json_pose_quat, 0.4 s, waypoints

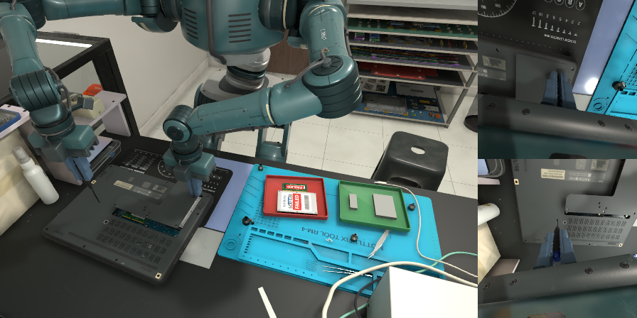R 506 -174 165, -2 1 -100, -25 97 1, 10. L 388 29 60, -3 0 -100, 3 100 0, 4. Base. Camera 824 327 625, -69 -28 -67, -35 94 -3
{"right": {"position": [0.506, -0.174, 0.165], "rotation": [0.007, 0.125, -0.992, -0.004], "gripper": 0.010}, "left": {"position": [0.388, 0.029, 0.060], "rotation": [0.013, -0.017, -1.000, 0.002], "gripper": 0.004}, "base": [0.000, 0.000, 0.000]}

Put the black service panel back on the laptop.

{"right": {"gripper": 0.000}, "left": {"position": [0.401, 0.029, 0.055], "rotation": [0.011, -0.018, -1.000, 0.002], "gripper": 0.000}}
